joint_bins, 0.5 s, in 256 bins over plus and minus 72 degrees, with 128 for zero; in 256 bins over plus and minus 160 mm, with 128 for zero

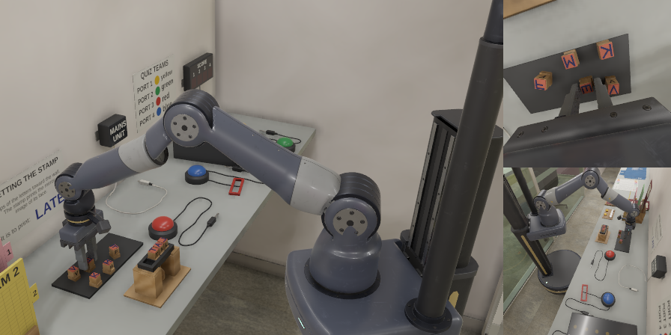R joints 25 70 49 0 62 8, 615 -256 36, 0 0 -100, 54 84 0, 28. Torso joints 558. Base. Camera 466 809 853, -21 -85 -48, -98 22 3

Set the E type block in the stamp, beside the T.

128 128 128 128 128 128 0 128 128 128 128
